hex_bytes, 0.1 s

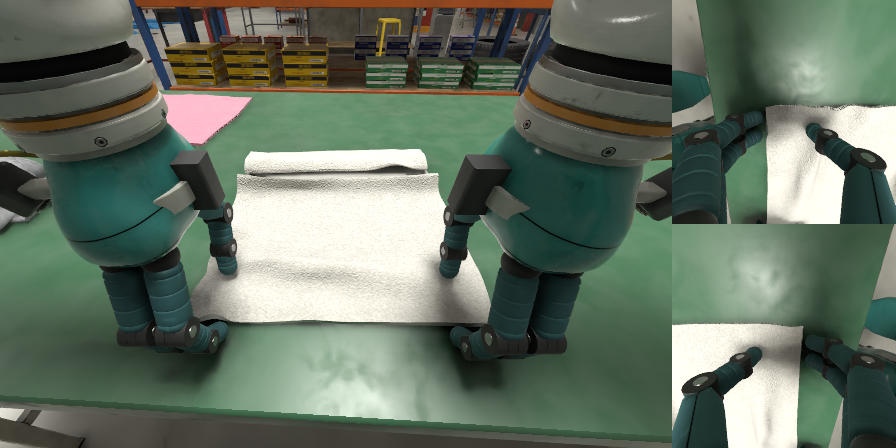R 111 199 122, -2 100 2, 2 2 -100, 48, tips 0 -33 145, 12 31 146, -12 32 146. L -107 199 126, 3 100 2, 1 -2 100, 47, tips 0 33 145, 12 -31 147, -12 -32 147. Base. Head 0 43. Camera 1038, 0 68 73, 100 0 0

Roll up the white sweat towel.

8008008008008008009E58008008008008008008008008008048078058008008009E4800800800800800800800800800800800800800800
